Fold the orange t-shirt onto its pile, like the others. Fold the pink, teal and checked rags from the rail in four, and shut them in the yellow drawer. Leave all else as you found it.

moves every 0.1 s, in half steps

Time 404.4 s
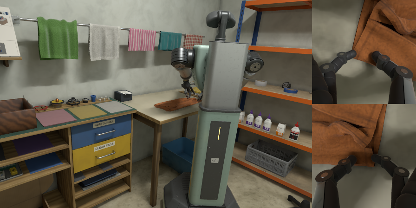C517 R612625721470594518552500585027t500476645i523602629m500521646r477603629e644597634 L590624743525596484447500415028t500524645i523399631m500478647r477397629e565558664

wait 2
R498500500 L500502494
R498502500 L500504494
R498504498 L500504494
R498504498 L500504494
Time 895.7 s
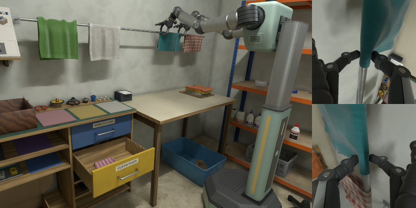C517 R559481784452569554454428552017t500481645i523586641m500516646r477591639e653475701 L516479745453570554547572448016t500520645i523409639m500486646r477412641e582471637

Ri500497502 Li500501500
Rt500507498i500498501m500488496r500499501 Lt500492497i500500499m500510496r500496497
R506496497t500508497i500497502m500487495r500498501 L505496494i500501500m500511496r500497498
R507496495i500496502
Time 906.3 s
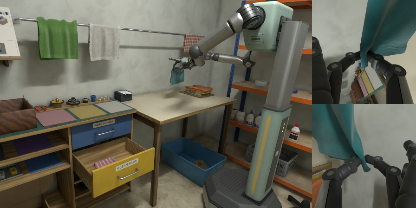C517 R576556760424548543458412523000t500489644i523578645m500507645r477587642e700530692 L546554708423548542543588478000t500512644i523413642m500494645r477412640e570513599

R481544510495494490500 L494546503495496493500
R478546510495494493500 L492548503497494492500
R479546508495494493500 L492546503497494492500
R482540508495494493500 L493542505495496493500
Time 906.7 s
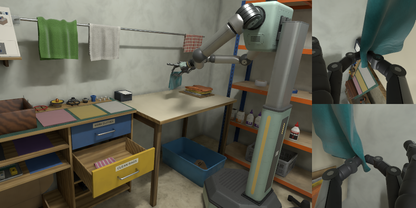C517 R571566762425554538451416524000t500489644i523578645m500507645r477587642e692526695 L544565709425554537549584477000t500512644i523413642m500494645r477412640e577519601

R485534508495494493500 L494536503497496494500
R486528506 L494528503497496494500
R489518503497498497500 L496520502
R497510500 L499508499
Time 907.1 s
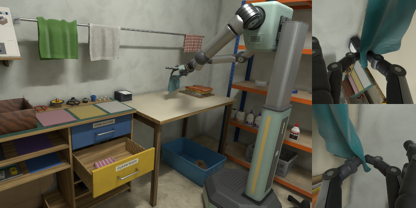C517 R568573764426558534448419525000t500489644i523578645m500507645r477587642e685521697 L543572710426558534552582476000t500512644i523413642m500494645r477412640e582521603

R501500499
hold
hold
L501498499500498500500
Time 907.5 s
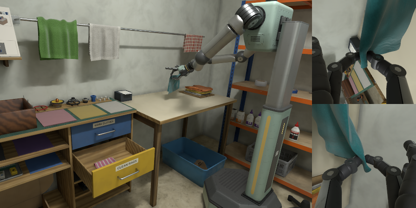C517 R568574764426558534447419525000t500489644i523578645m500507645r477587642e685521697 L543572710426558534552582476000t500512644i523413642m500494645r477412640e582521603

hold
R500496500
R499496499
hold
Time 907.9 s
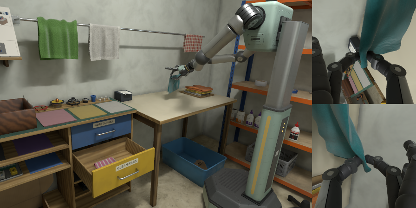C517 R568574765426558534447419525000t500489644i523578645m500507645r477587642e684520697 L543573710425558533553582476000t500512644i523413642m500494645r477412640e582521604

hold
hold
hold
B501502507
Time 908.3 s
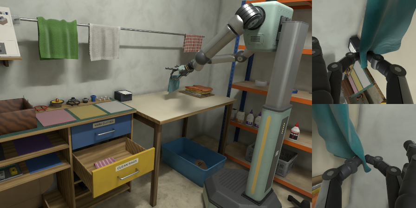C517 R568573765426558534447419525000t500489644i523578645m500507645r477587642e684520697 L543573710425558533553582476000t500512644i523413642m500494645r477412640e582521604

B502505522
B503509538
R496496493501500499500 B503513551
B504515561
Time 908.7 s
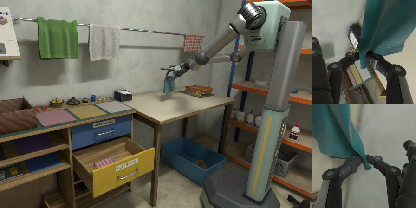C517 R548574751423558526445419519000t500489644i523578645m500507645r477587642e670520695 L529572694422558525555582482000t500512644i523413642m500494645r477412640e578521591

B505516567
B505517569
B504516564
B503514558
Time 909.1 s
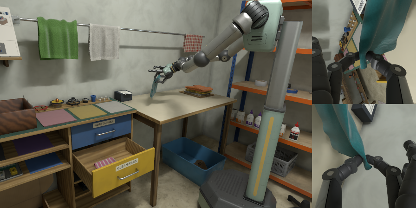C517 R512574716420559510442419508000t500489644i523578645m500507645r477587642e644520686 L504573656419558510557582493000t500512644i523413642m500494645r477412640e574521566

B503511549
B503508534
B502504517
R504500505
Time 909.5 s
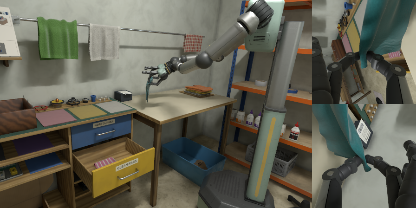C517 R496573694419559502441419501000t500489644i523578645m500507645r477587642e630520679 L495573634418558501558582499000t500512644i523413642m500494645r477412640e574521552

hold
hold
hold
hold
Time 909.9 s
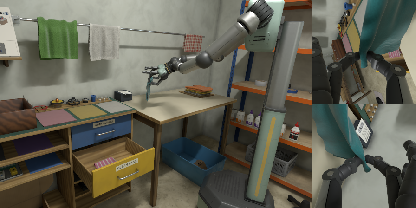C517 R497574695419558501442419502000t500489644i523578645m500507645r477587642e630520679 L496572635418558501558582499000t500512644i523413642m500494645r477412640e574521553

hold
hold
hold
hold
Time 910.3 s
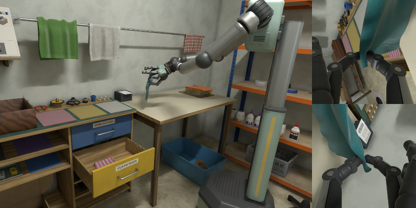C517 R496574695419558501442419501000t500489644i523578645m500507645r477587642e630520679 L495573635418558501558582499000t500512644i523413642m500494645r477412640e574521553

hold
hold
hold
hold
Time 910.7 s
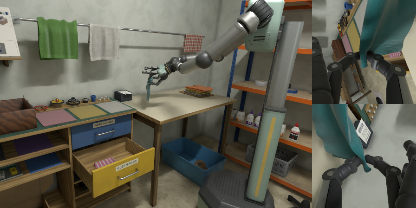C517 R496574695419558501442419502000t500489644i523578645m500507645r477587642e630520679 L495573635418558501558582499000t500512644i523413642m500494645r477412640e574521553

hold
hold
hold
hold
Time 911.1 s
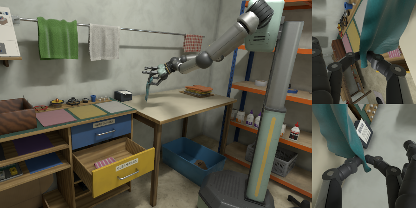C517 R496574695419558501442419502000t500489644i523578645m500507645r477587642e630520679 L495573635418558501558582499000t500512644i523413642m500494645r477412640e574521553

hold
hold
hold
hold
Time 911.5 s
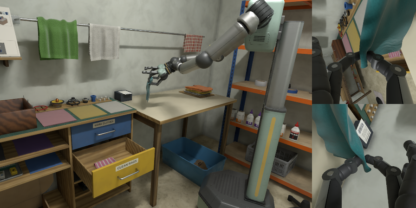C517 R496574695419558501442419502000t500489644i523578645m500507645r477587642e630520679 L495573635418558501558582499000t500512644i523413642m500494645r477412640e574521553

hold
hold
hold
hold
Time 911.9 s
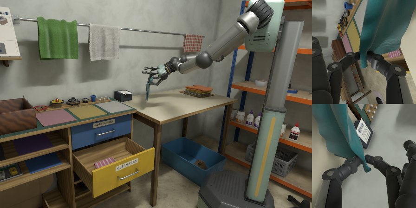C517 R496574695419558501442419502000t500489644i523578645m500507645r477587642e630520679 L495573635418558501558582499000t500512644i523413642m500494645r477412640e574521553

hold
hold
R508504499 L509504496
R514512498 L515512495499500498500
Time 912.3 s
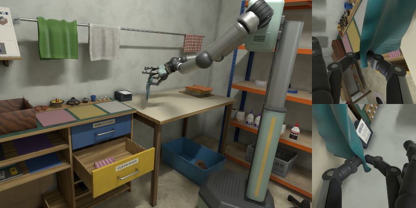C517 R497574695419558501442419502000t500489644i523578645m500507645r477587642e630520679 L496573635418558501558582499000t500512644i523413642m500494645r477412640e574521553

R521520497501500497500 L522520495501500497500
R524526496 L524526494501500497500
R525526497501498497500 L525528493501500497500
R525526497 L525524493501500497500
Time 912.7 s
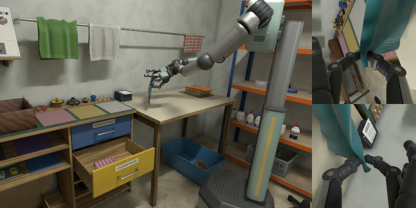C517 R501580694420560501440420501000t500489644i523578645m500507645r477587642e634523679 L500579634420560501560580500000t500512644i523413642m500494645r477412640e576524552

R525524497501500497500 L528524494500500496500
R527526497500500496500 L528526494
R527526497 L526526495499498498500
R525524497499498498500 L526526495499498498500
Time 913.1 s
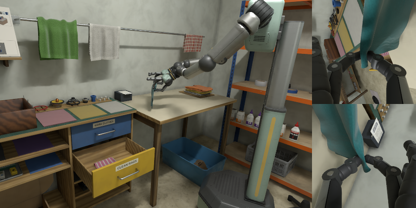C517 R506586694421562501438421501000t500489644i523578645m500507645r477587642e638526679 L506585633421561500561579500000t500512644i523413642m500494645r477412640e579526552

R527524497 L528524498501500497500
R528526498 L528526498
R528524498 L527524497
R528524498 L529524496
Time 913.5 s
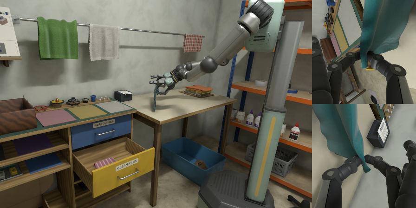C517 R512592694422562500438422500000t500489644i523578645m500507645r477587642e642528679 L511591633422562501562578500000t500512644i523413642m500494645r477412640e581528552

R528524498 L530524498
R530524498 L528524498
R528522498 L528522498
R528524498 L528522498
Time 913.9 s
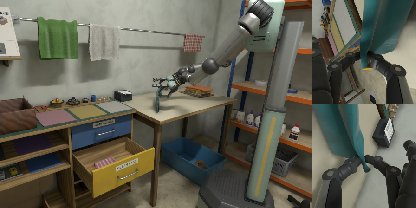C517 R517597694422562500438422500000t500489644i523578645m500507645r477587642e647531679 L517596632422562501562578500000t500512644i523413642m500494645r477412640e584530553

R530524499 L530524499
R530524499 L530524499
R529522500 L530524498e510504508
R530522498 L530522498
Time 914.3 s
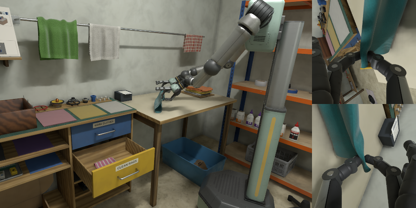C517 R524603694422562500438422500000t500489644i523578645m500507645r477587642e651533679 L523602633422562501562578500000t500512644i523413642m500494645r477412640e587531554

R530522498 L529522500
R530522498 L530524499
R530524499 L530522498
R530524499 L530522498
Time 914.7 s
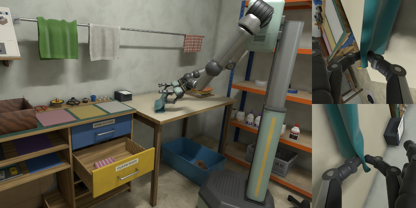C517 R530608694422562500438422500000t500489644i523578645m500507645r477587642e656535679 L530607633422562501562578500000t500512644i523413642m500494645r477412640e590533556

R530522498 L530522498
R528522498 L530522498
R530522498 L530522498
R530522498 L530522499
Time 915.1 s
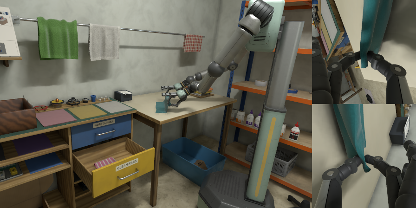C517 R536614694422562500438422500000t500489644i523578645m500507645r477587642e660536678 L536612633422562501562578500000t500512644i523413642m500494645r477412640e594534558

R530522499 L530522498
R530520499 L531520497
R532520499 L534522498
R532520499 L532520499
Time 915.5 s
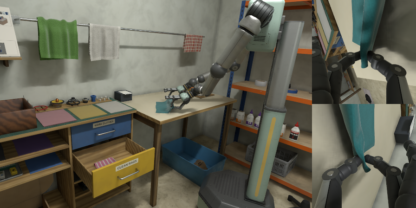C517 R542618694422562500438422500000t500489644i523578645m500507645r477587642e664538678 L542617633422562501562578500000t500512644i523413642m500494645r477412640e599536560

R531518497 L530518498
R531516497 L532518499
R531514497 L531514497e513504509
R526512499 L528512498
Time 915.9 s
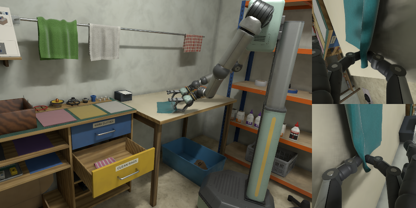C517 R548622694422562500438422500000t500489644i523578645m500507645r477587642e669539677 L548621633422562501562578500000t500512644i523413642m500494645r477412640e603537562

R523510498 L522510499
R517506499502502499500 L518506496
R510502498 L509502496
R503500497500500500500
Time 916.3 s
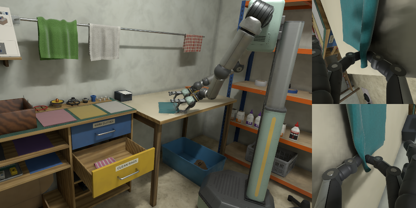C517 R553625694422562501438422500000t500489644i523578645m500507645r477587642e672539677 L552623633422562500562578500000t500512644i523413642m500494645r477412640e605537563

hold
L501498497
Rr500503498 Li500497498
R502496499t500508497i500504499m500489495r500504497 Lt500492497i500496497m500511495r500498498
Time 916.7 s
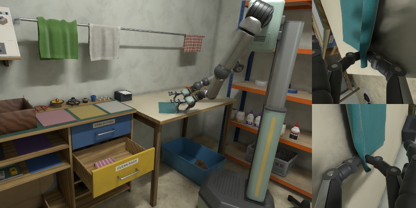C517 R553625694422562500438422500000t500489644i523578645m500507645r477587641e672539677 L552624633422562500562578500000t500512644i523413641m500494645r477412640e605537563

R501494497t500503499i500514493m500496498r500510492 L499496498t500496499i500496497m500503499r500494496
R499494498t500498501i500519489m500504501 L499494498t500501500i500490492m500495501r500488490
R499494498i500515490r500515488 L499494498t500501500i500489492r500488490
R499494498t500494500i500510492m500508501r500513489 L498494496t500505500m500491501
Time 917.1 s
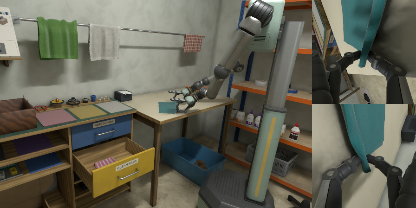C517 R552624694422562500438422500004t500488645i523596635m500509646r477593637e672539677 L552623633422562500562578500004t500512644i523409638m500491646r477402633e605537563

R501494497t500498500m500503501 Lt500502501m500496501r500495496
R501494497t500496500i500508493m500504500r500507494 L501494497t500504501m500495501
R501494497t500499500m500501500r500504496 Lt500502500i500496497m500499500
R499494498t500496500i500507494m500504500r500504496 L499494498t500505500i500496497m500496500
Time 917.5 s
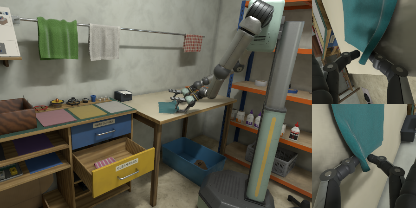C517 R552623694422562500438422500012t500484645i523602630m500514646r477601630e672539677 L552622633422562501562578500013t500516645i523402633m500485647r477397629e604537562

R499494498t500499500i500502498m500501500r500502498 Lt500501500i500496496m500500499
R504494498t500496500m500504500r500501499 L504496498t500503500i500496497m500497500
R507494497t500499500m500501500 L507496497t500501500i500496496m500499500
R510494498t500496500m500504500 L512496497t500504500m500496501
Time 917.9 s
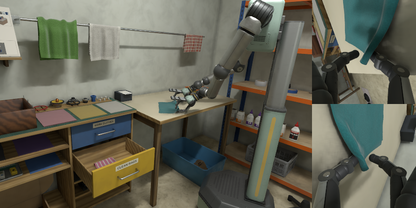C517 R553622694422562500438422500018t500481645i523602629m500517647r477602629e673539678 L553621633422562500562578500018t500519645i523398630m500483646r477397629e604537562

R514494498t500499500m500501500 L514496498t500501500i500498498m500499500
R519496498t500496500m500504500 L519496498t500504500m500496500
R519496498t500499500m500501500 L519494498t500500499m500499500
R519496498t500496500m500504500 L519494498t500503500m500496500
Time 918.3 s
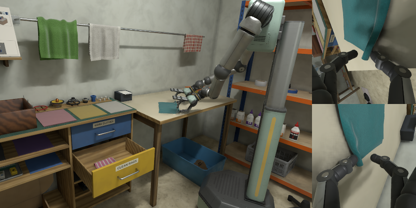C517 R557622694422562500438422500023t500479645i523602629m500520647r477602629e677539678 L556621633422562501562578500023t500521645i523397629m500480647r477397629e605538562

R519494498t500495500m500504500 L517494499t500504500m500496500
R517492499t500496500 L517492499m500496500
R516486497 L517488499
R516482497 L514482498
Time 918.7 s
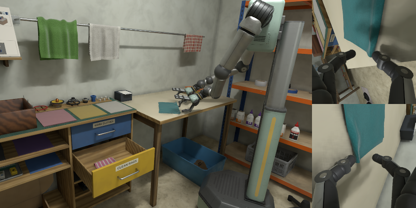C517 R560621694422562500438422500031t500475645i523602629m500524647r477602629e682539678 L560619633422562501562578500031t500525645i523397629m500477647r477397629e605538562

R514476498 L514478496t500501500
R513474499 L513474499e480494500
R510472498e519494513 L510472498
R506470499 L505470498
